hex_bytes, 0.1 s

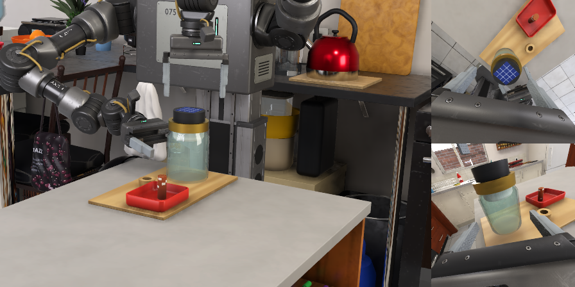R -90 418 1591, 67 18 -72, -74 0 -68, 110. L -36 276 1541, 0 100 0, -100 0 -7, 110. Camera 1363, 1 25 97, 100 -3 0

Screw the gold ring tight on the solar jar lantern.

85280472C8008008000008337B57D380080080000A
